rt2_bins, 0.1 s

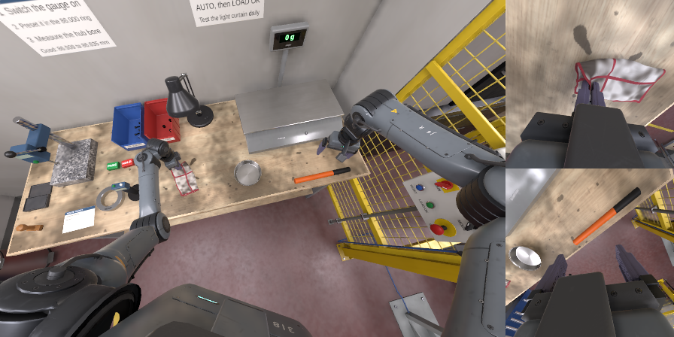R 604 -216 268, 0 0 -100, 0 -100 0, 94. L 431 498 51, -2 -2 -100, -75 -66 3, 7. Base. Camera 214 15 902, 35 10 -93, 27 -96 0

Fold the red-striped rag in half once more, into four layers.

0 128 128 128 128 128 128 0 128 128 122 128 128 128 233 128 128 128
